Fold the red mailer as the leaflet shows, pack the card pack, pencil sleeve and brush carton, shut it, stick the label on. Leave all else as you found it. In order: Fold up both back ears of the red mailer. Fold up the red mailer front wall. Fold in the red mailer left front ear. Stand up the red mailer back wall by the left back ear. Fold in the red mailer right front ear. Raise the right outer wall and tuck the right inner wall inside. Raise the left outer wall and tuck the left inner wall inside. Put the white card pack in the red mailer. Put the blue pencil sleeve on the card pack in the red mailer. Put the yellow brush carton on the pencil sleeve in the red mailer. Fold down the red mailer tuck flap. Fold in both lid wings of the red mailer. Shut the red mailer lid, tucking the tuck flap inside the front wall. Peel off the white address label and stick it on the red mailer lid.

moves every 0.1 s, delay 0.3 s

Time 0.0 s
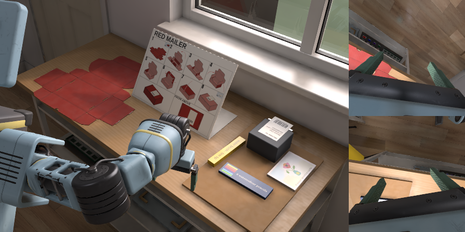C540 R499726439500600499406500533110e465654372 L323717561500600499406500534110e251673536

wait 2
R499501502
R498503505501501502500
R497505508502502503500e506510500
R495507511503502504500e509515500
R493509515503503504500e511517502
R491510518503503505500e513519504
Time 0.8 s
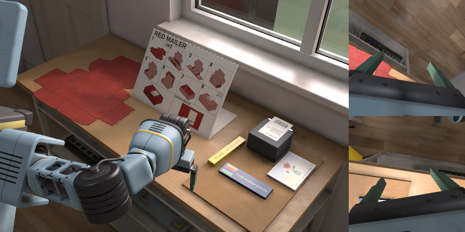C540 R499727441498600500406498534110e466655373 L323717561500600500406500534110e251673536

R489511521504503507500e514522506
R487510526504503508500e516524508
R485510529504503508500e518526513
R483509533504503508500e518526515
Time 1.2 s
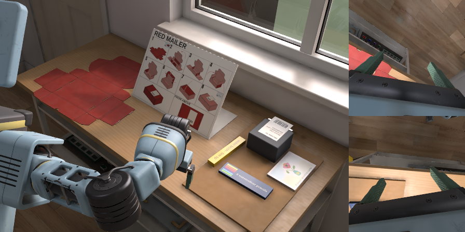C540 R495731447491600505408490537110e470662374 L323717561500600500406500534110e251673536

R480508536504503509500e519530519
R476505539503503509500e519528524
R474502541502502509500e519527530
R471499542501501509500e518525533
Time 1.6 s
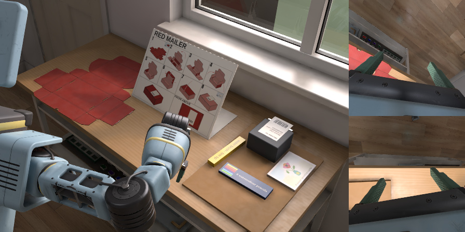C540 R488735460480597512412477541110e478673379 L323717561500600500406500534110e251673536

R468495544501500508500e516522537
R466492544500499508500
R463489543499499507500e512517545 Le500500499
R461485542499498505500e510512548
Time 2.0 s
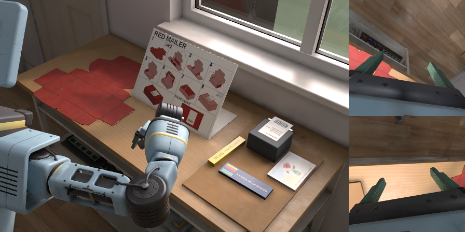C540 R477735478467593514417464543110e486685391 L323717561499600500406500534110e251674536

R459482539498498503500e507505549
R458480536497497502500e504501551
R457477533497497500500e500496552
R457477529497497498500e496491552
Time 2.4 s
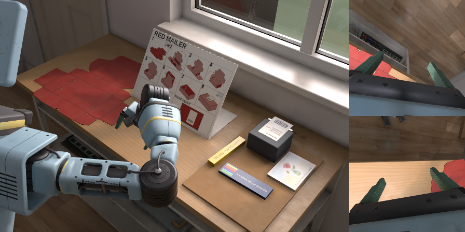C540 R461730496459590512419458541110e491692410 L323717561499600500406500534110e251673536

R457476526497498497500e492486552
R458476522497498496500e489482549
R459476518497498494500e486479546
R460477514497498493500e484477542 Le501498500
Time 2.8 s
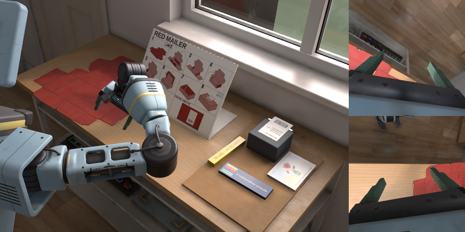C540 R442721509459591506417461540110e491690433 L323717561499600500406500534110e251674536

R462478511498499492500e482476537
R465481508498500491500e480476534
R467481506499500491500e479475530
R469483504499501491500e478474526
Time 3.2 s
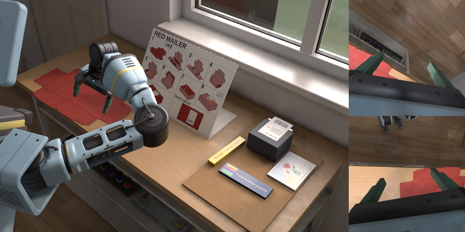C540 R425711516468595500413470539110e485681453 L323717561499600499406500534110e251673536

R472486502500501491500e478475522
R476488501500501491500e479477518
R480489500500501492500e480479515
R483491500501501493500e483484512
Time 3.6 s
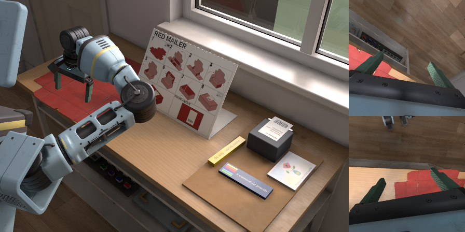C540 R411703519482598499410484541110e476670467 L323717561499600500406500534110e251673536

R485493499501501494500e485485509
R488494499501501495500
R491496499501501496500
R495498500
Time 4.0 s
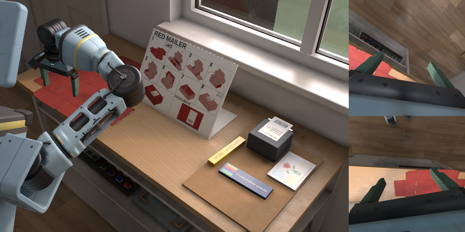C540 R402699519493600500409494542110e467662474 L323717561499600500406500534110e251674536

R498499500500500499500
hold
hold
hold
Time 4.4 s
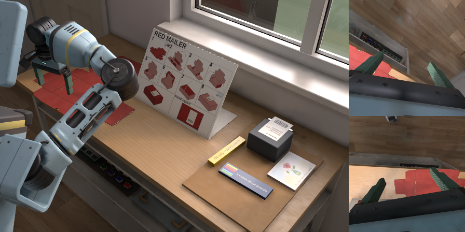C540 R399697518498600501410498543110e463658476 L323717561500600500406500534110e251673536

B506502494
B519506481
B535510466
B546512455
B552514450
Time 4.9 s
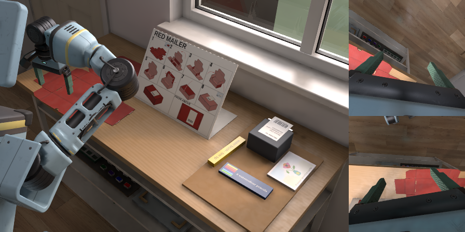C540 R400697518499600501410498544110e463657476 L325716562500600500406500535110e252673537

B552514450
B546512455
B534509467
B518505482
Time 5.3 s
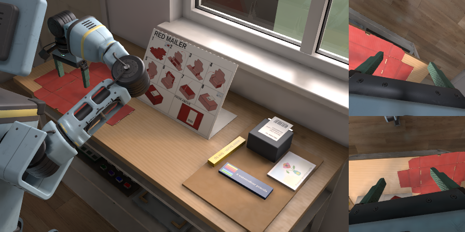C540 R415697531499600501417498555110e470657479 L346717585499600500412500547110e268673566

hold
hold
hold
hold
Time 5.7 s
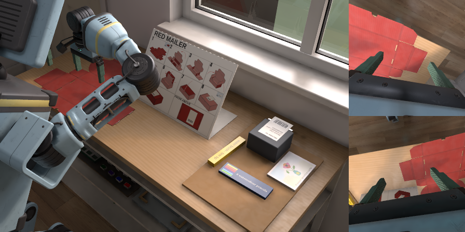C540 R425698538498600501422498562110e477657482 L361717598499600499416500555110e284673589

hold
hold
hold
hold
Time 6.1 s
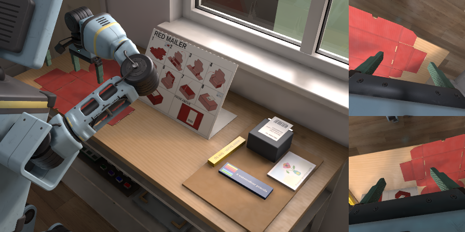C540 R424697537499600501422498562110e477657482 L360717596499600500416500554110e284673588

hold
R504506506500500500490 L503502506500500500491
R509512514500500500471 L506505513500501500472
R515519522 L510508520500502500500
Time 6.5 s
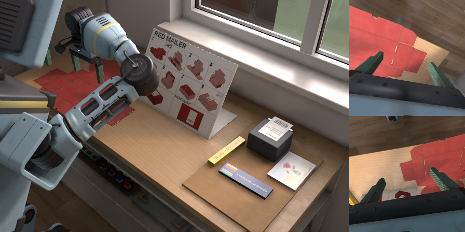C540 R424697537499600501422498562110e477657482 L360717596499600500416500554110e284673588

R518524528500500500473 L512510525500502500472
R520527530 L513510528500502499500
R520527531500500500475 L513510528500502499476
R520526531e496513512 L513510528500502499500
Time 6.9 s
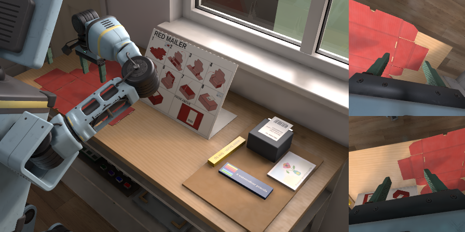C540 R430705546498600501422498562067e477663485 L364720604499600499417500556068e289675589

R520526531501500499475e494513514 L513511528500503500477
R520526531e493514515 L513510528e521502502
R520527531500500500479e491514516 L513511529501502500478e522503503
R521529531 L513513530501502499500e524504502
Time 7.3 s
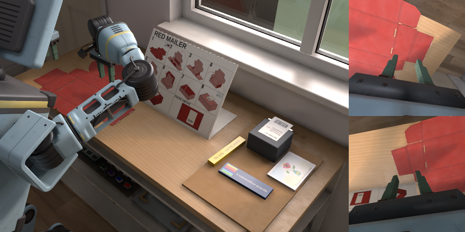C540 R437715557498600501422498562035e476668489 L369724615501600499419501558037e294677591

R521533530500500500491 L514519530500503499489
R519538525501500499500 L513528527
R517540519 L512536523
R512532512 L508531515
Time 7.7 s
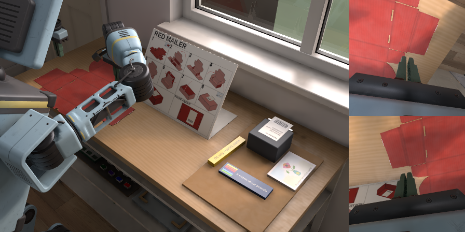C540 R446727571498600500422498562000e472674497 L375729627501600498421502561000e304679592

R507521507 L504521509501500500500
R502510503 L501510504
hold
hold
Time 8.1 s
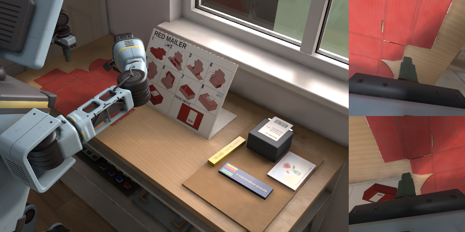C540 R452742578499600501422498562000e469683502 L379742636501600498422502562000e315686592

hold
R501505500 L500504500
R501512500e500502500 L500510501
R500519499 L499517501
R500522499 L499521501
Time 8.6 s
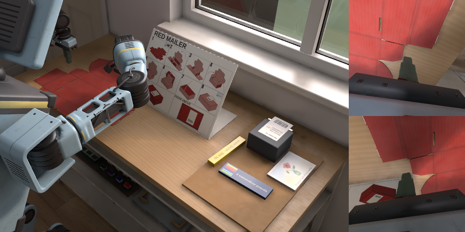C540 R452743578499600501422498562000e468685502 L379744636501600499422502562000e315687592

R500524499 L499521502500501500500
R501521500 L499518502
R500515500 L499513501
R500509500 L499509501
